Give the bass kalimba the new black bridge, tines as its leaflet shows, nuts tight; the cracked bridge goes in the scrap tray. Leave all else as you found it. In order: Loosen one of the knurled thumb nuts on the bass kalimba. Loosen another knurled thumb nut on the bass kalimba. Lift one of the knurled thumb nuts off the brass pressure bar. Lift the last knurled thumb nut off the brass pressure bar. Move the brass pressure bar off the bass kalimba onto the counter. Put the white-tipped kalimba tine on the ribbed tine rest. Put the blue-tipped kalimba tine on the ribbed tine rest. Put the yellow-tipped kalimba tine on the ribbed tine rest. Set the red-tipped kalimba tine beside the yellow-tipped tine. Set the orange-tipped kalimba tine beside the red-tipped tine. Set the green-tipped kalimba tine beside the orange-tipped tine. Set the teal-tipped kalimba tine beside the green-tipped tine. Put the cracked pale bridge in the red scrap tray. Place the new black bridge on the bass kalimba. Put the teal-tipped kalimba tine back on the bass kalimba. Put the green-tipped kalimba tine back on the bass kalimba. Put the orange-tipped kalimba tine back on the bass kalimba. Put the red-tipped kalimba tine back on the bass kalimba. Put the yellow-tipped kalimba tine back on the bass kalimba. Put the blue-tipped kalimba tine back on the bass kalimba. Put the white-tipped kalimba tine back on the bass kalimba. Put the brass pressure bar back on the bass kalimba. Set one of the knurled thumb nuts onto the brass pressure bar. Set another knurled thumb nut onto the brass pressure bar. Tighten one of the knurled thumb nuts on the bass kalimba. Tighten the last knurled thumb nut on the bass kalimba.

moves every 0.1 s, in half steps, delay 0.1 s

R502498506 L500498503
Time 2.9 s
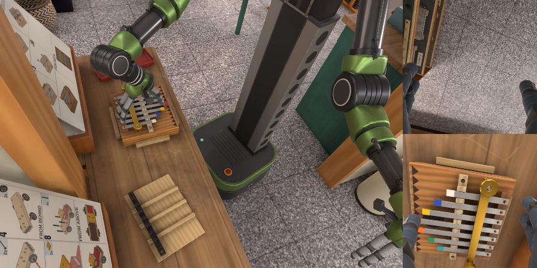C553 R470672395500600500419500441126t500425646i512574647m488574647e501589454 L634670296500600500581500559126t500575645i512426647m488426647e613610372

hold
hold
hold
hold
hold
R501496504
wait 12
R504492505e497490497 L501490504
R504478505e497476497 L501476504e500478497
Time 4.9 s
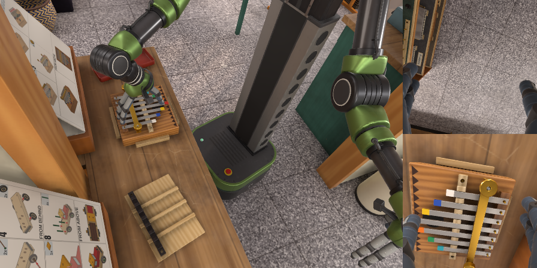C553 R470672395500600500419500441126t500425646i512574647m488574647e501589454 L634670296500600500581500559126t500575645i512426647m488426647e613610372

R502458506e499460498 L501458504e500460497
R502444506e499446498 L501444504e499446496
R502438506e497438497 L501440504e499440496
R502448506e496436495 L501448504e499442496
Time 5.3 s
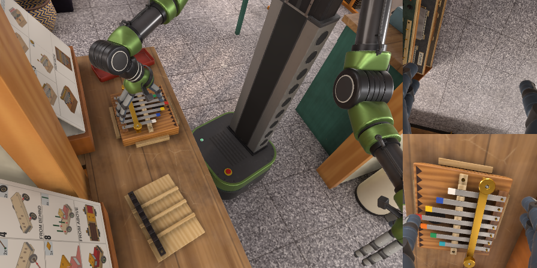C553 R470667395500600500419500441126t500425646i512574647m488574647e501586454 L634665296500600500581500559126t500575645i512426647m488426647e613606372

R501464504e496452493 L500466503e499460496
R501482504e496470493 Le499476496
Re496486495
hold
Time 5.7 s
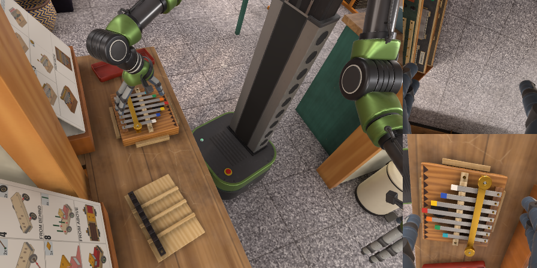C553 R470661395500600500419500441126t500425646i512574647m488574647e501578454 L634659296500600500581500559126t500575645i512426647m488426647e613599372

hold
hold
hold
R498500507497494503500t500507500i500493500m500493500 L484498500496500501500t500492500i500508500m500508500
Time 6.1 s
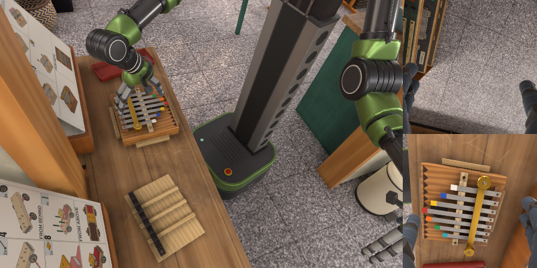C553 R470661395500600500419500441126t500425646i512574647m488574647e501578454 L634658296500600500581500559126t500575645i512426647m488426647e613599372

R491504508493488504500t500512500i500488500m500488500 L465500495493498504500t500488500i500512500m500512500
R482508510489480506500t500511500i500489500m500489500 L435502486487496506500t500488500i500511500m500511500
R473512512484472508500t500511499i500490499m500490499 L411504480482494507500t500489500i500511500m500511500
R469516515480464511500t500511500i500489500m500489500 L388506473476494509500t500489500i500511500m500511500
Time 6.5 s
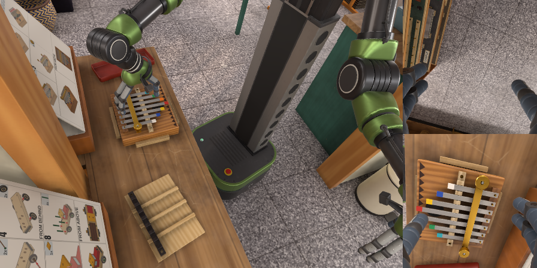C553 R468662395498600497423496436108t500437646i512562647m488562647e501580456 L628659294498600496580504559108t500563646i512438647m488438647e611600372

R466518518479460512500t500511500i500489500m500489500 L372506470473494512500t500489500i500511500m500511500
R464514522480456514500t500512500i500488500m500488500 L364508472472494513500t500489500i500511500m500511500
R466510525483454514500t500511500i500489500m500489500 L360508475472492513500t500489500i500511500m500511500
R470506530485452513500t500511500i500489500m500489500 L358508482472492513500t500489500i500511500m500511500
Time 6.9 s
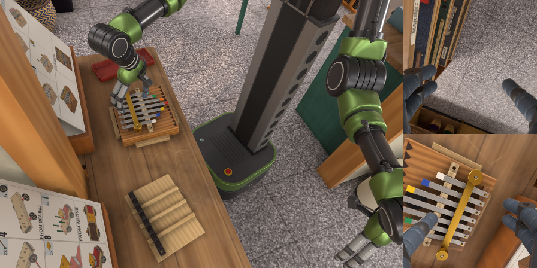C553 R463664397494599485439484422081t500450646i512549647m488549647e503588461 L608660289494598482578516561082t500550646i512451647m488451647e605601374

R473502533487450513500t500512500i500488500m500488500 L356506486473492514500t500489500i500511500m500511500
R475500539490450513500t500512500i500488500m500488500 L356504494477490516500t500489500i500512500m500512500
R477498545492450512500t500512500i500488500m500488500 L356502501481486518500t500488500i500512500m500512500
R481498552496450511500i500492500m500492500 L357502508485484520500t500488500i500512500m500512500
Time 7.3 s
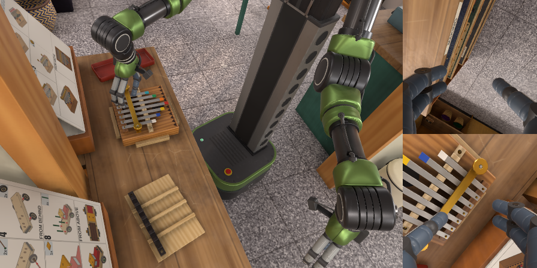C553 R458665401493597476463475410054t500464646i512535647m488535647e506595468 L586662285488594468573530561055t500537646i512464647m488464647e598603377

R484498557499450511500t500512497i500491498m500491498 L356502517488484520500t500488497i500509498m500509498
R487498563503450510500t500503500i500497500m500497500 L357500524489484522500t500497500i500503500m500503500
R489500566506450511500t500510497i500492498m500492498 L359500533489486522500t500490497i500508498m500508498
R491498574510450510500t500524491i500481495m500481495 L361500542489484522500t500478492i500517495m500517495
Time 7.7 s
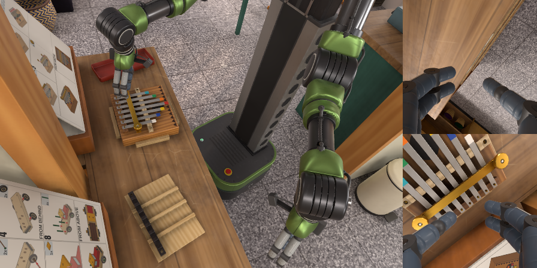C553 R455665410495596474491473404036t500474645i512527646m488527646e509602476 L563662287482590460564541565036t500526645i512473646m488473646e591603379

R495498582514450507500t500506499i500495499m500495499 L363500550489484522500t500495499i500504499m500504499
R500498588515450506500t500492503i500504502m500504502 L365500556495482519500t500508503i500495502m500495502
R501498592518450506500 L370500565501482517500
R504500600521452504500 L373500573507482518500
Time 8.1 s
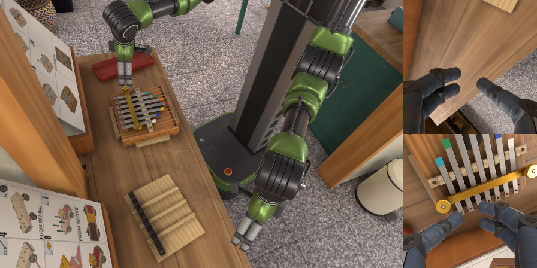C553 R454665422498598479518480404024t500480644i512521646m488521646e513607483 L541662294476586454552551568025t500521644i512478646m488478646e585605384

R505500604525456503500 L377502580508482516500
R510500603527460501500 L383502588510480518500
R509498593526464500500i500501500m500501500 L388502594508480516500t500501500
R508498576521472501500 L395502602510480515500
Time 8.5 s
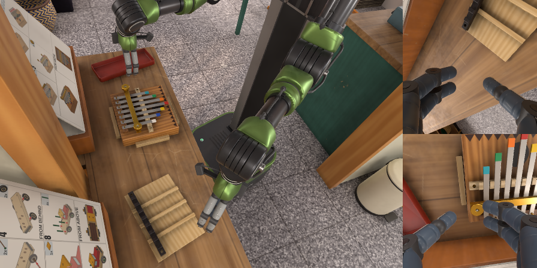C553 R455665438500600491541492409034t500474645i512525647m488525647e519612491 L521663306474585455540552575034t500526646i512475647m488475647e579605388

R506498557516480500500 L400502608511482514500
L406502613516482510500
R502500519 L413502618519484505500
R502498506503498500500 L419504623523484502500
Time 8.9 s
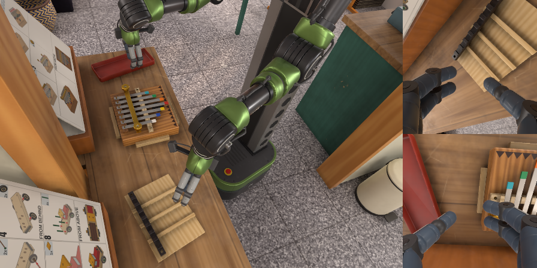C553 R456665447500600499551499414035t500474645i512525647m488525647e522614496 L505664322473586458528549582035t500527646i512475647m488475647e575606394

L428504626523484502500
R501498502 L436504630524484501500
L442502635523484499500
L449500637523486499500
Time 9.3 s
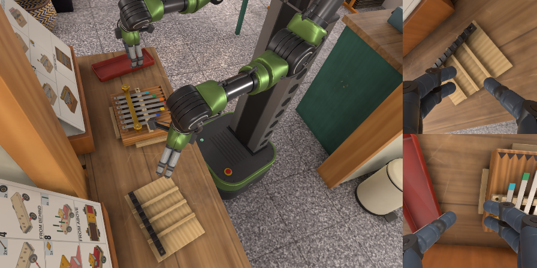C553 R456665447500600500551500414035t500474645i512525647m488525647e522615496 L494665342476591466520539590035t500527646i512475647m488475647e571607399

L456500639523486497500
L465500640523488494500
L472500642524488488500
L478500644524490485500
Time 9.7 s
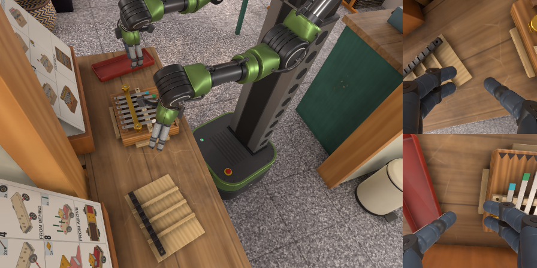C553 R456665447500600500551500414035t500474645i512525647m488525647e522615496 L487665364480595476514527595035t500527646i512475647m488475647e569608406

L484500645524492483500
L490498645524492483500
L493498643523492481500
L496498635522492482500
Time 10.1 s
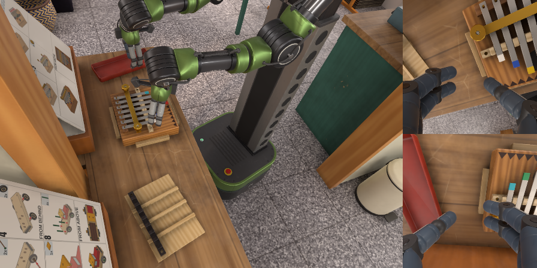C553 R456665447500600500551500414035t500474645i512525647m488525647e522615496 L484665390491599489510512599035t500527646i512475647m488475647e567608413

L498498621520494484500
L499498594517494489500
L499498568514496491500
L500498541
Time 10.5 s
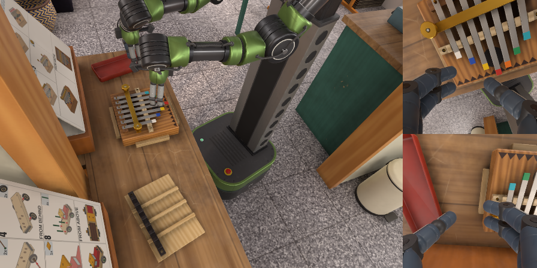C553 R456665447500600500551500414035t500474645i512525647m488525647e522615496 L483665405499600497508503600035t500527646i512475647m488475647e565608416

hold
hold
hold
hold
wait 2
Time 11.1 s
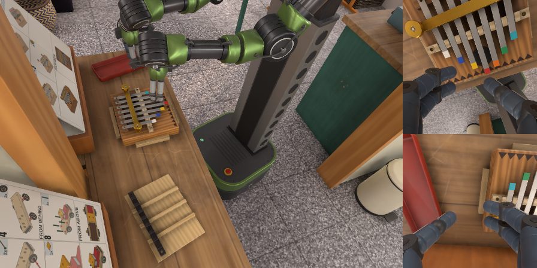C553 R456665447500600500551500414035t500474645i512525647m488525647e522615496 L483665409500600500507500600035t500527646i512475647m488475647e565608417

R504498502
L504498502
hold
hold
L503498500
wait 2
B502503498
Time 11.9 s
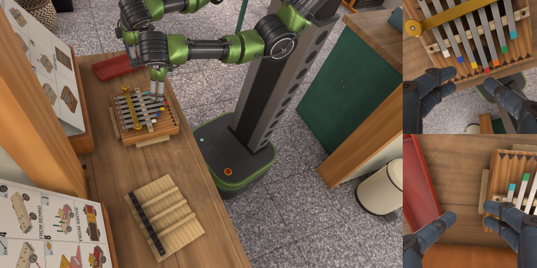C553 R456665447500600500551500414035t500474645i512525647m488525647e523615497 L483665409500600500507500600035t500527646i512475647m488475647e565608417

B507512491
B514524480
B521536470
B527545463
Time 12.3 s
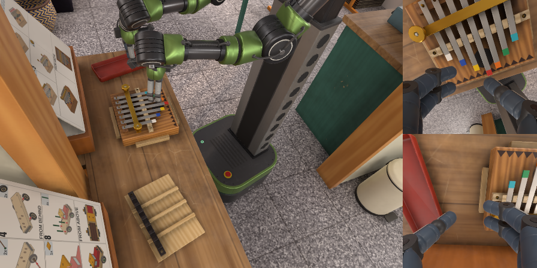C553 R455665447500600500548499412035t500474645i512525647m488525647e523615493 L481665407500600499511501599035t500527646i512475647m488475647e563608412

B531552459
B533554456
B532553457
B529547460
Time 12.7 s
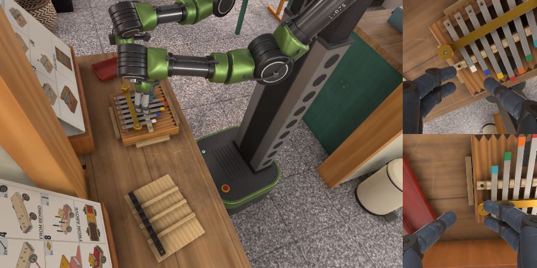C553 R452665435500600501536500407035t500474645i512525647m488525647e526615473 L473665392500600500524500597035t500527646i512475647m488475647e554608387

B524540467
B517529475
B510517485
hold
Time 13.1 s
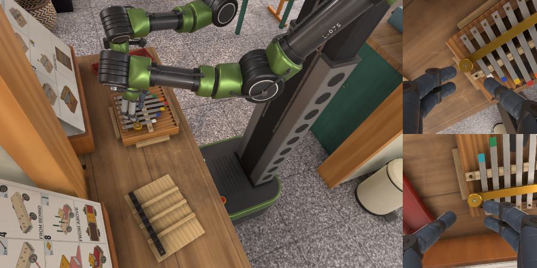C553 R450665431500600501529500404035t500474645i512525647m488525647e527615464 L467665387500600500531500595035t500527646i512475647m488475647e549608377

hold
hold
hold
hold
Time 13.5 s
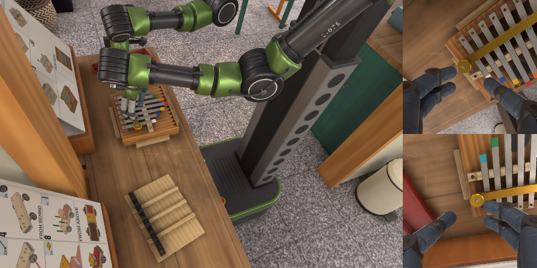C553 R450665432500600500528500404035t500474645i512525647m488525647e527615463 L467665389500600500532500595035t500527646i512475647m488475647e548609376

hold
hold
hold
hold
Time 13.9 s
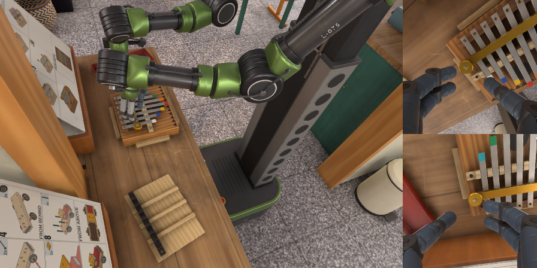C553 R450665431500600500528500404035t500474645i512525647m488525647e527615463 L467665387500600500532500595035t500527646i512475647m488475647e548608375

hold
hold
hold
hold
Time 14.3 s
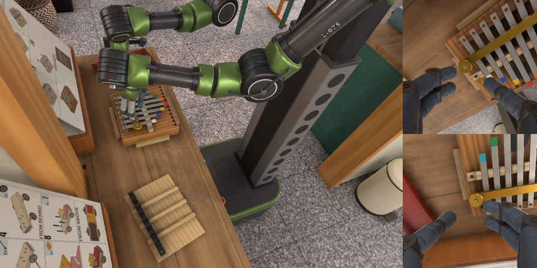C553 R450665432500600500528500404035t500474645i512525647m488525647e527615463 L467665388500600500532500595035t500527646i512475647m488475647e548608375

R501504498500506500500 L504504498500506500500
R504510498500514500500 L504512498500512500500
R504520498500524500500 L505522496500520500500
R504528495500534500500 L504530495500528500500
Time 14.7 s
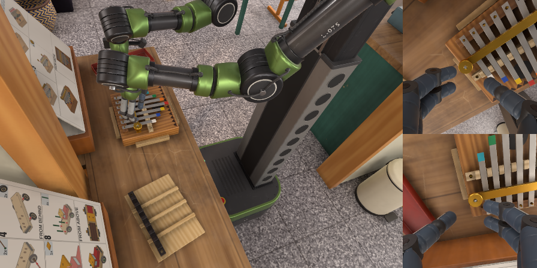C553 R450666431500600500525500403035t500474645i512525647m488525647e526614463 L467666387500600500535500594035t500527646i512475647m488475647e548608375

R503536492500542500500 L505538494500536500500
R502540491500548500500 L505542494500540500500
R502540491500546500500 L505538494502538501500
R502536494500540500500 L504534495500532500500
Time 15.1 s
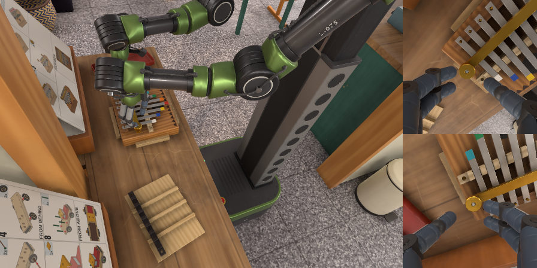C553 R450672430500600500502500400035t500474645i512525647m488525647e523613461 L468672386500600500552500586035t500527646i512475647m488475647e545607375

R504534495500530500500 L505532496500522500500
R504530498500520500500 L504532498
R503532500 L504532498500506500500
R503530500 L503530500
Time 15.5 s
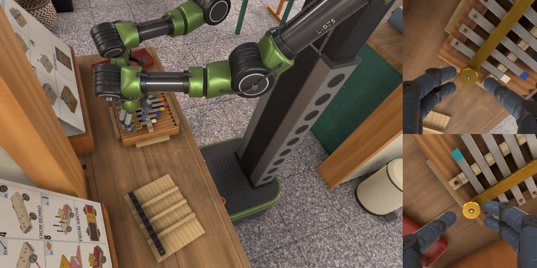C553 R450677429500600500486500401035t500474645i512525647m488525647e520612459 L468678386500600500562500579035t500527646i512475647m488475647e542605375

R503524500 L503520500
hold
hold
Rt500504500i500496500m500496500 Lt500495500i500505500m500505500
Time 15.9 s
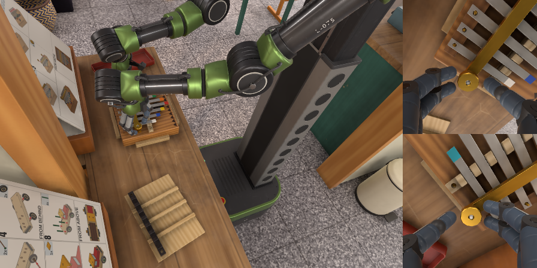C553 R450681429501600500485500401035t500474645i512525647m488525647e519611459 L468681386501600500562500578035t500527646i512475647m488475647e541604375

Rt500505500i500495500m500495500
Rt500505500i500495500m500495500 Lt500495500i500505500m500505500
Rt500505500i500495500m500495500 Lt500494500i500505500m500505500
Rt500505500i500495500m500495500 Lt500495500i500505500m500505500
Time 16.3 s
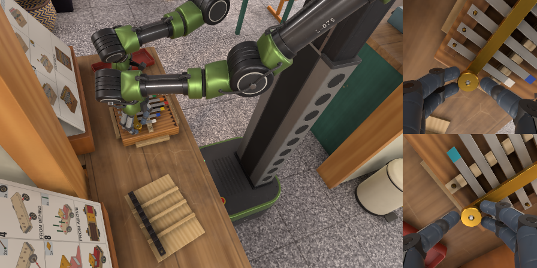C553 R450681429501600500485500401025t500478645i512521647m488521647e519611459 L468681386500600500562500578025t500522646i512479647m488479647e541604375

Rt500505500i500495500m500495500 Lt500495500i500501500m500506500
Rt500501500i500499500m500499500 Lt500497499i500503499m500502499
Rt500506497i500496498m500496498 Lt500492497i500507498m500506498
Rt500511496i500492497m500492497 Lt500488495i500510496m500509496
Rt500513494i500490496m500490496 Lt500491496i500508497m500507497
Rt500512495 Lt500491496i500509497m500508497
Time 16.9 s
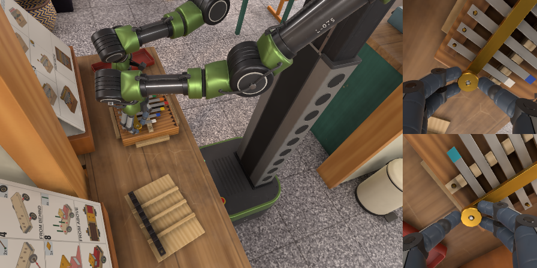C553 R450681429501600500485500401020t500482645i512518646m488518647e519611459 L468681386500600500562500578019t500518645i512481647m488482647e541604375

Ri500490497m500490497
Rt500512496 Lt500490497
Lm500509498
hold
Li500509497m500509497
Lt500489496
Li500510497
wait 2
Lm500509497
R502496501502490501500 L502498501500490500500
R500496500502472501500 L502498501500472500500
R500498500499446502500 L502498501500446500500
R500498500499416502500 L502498501499418502500
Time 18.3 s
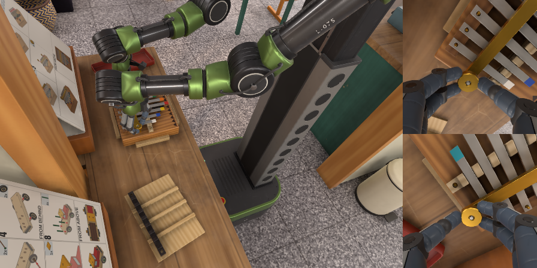C553 R450681429500600500493501400019t500482645i512518646m488518646e520611459 L468681386501600500556500583019t500518645i512482646m488482647e542604375

R500498500499396502500 L502498501499396502500
R500496500500382500500 L502498501502382501500t500488496m500510497
R501496498502378501500 L500498500502378501500t500487495i500510497
R501498498502376501500 L500498500502376501500m500511496
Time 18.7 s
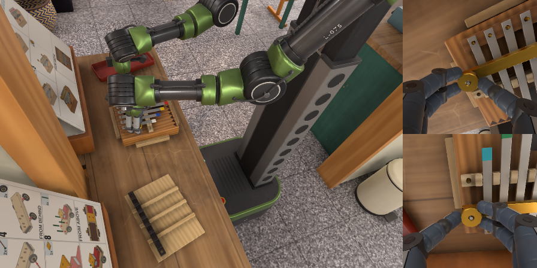C553 R450681429501600499546499411019t500482645i512518646m488518647e527615462 L468681386500600499505501600019t500518645i512482647m488482647e550609375

R501498498500378503500 L500498500502376501500
R501498498499378502500 L501498498500376503500
R501498498499378502500 L501498498500378503500
R503498500499376502500 L501498498500378503500
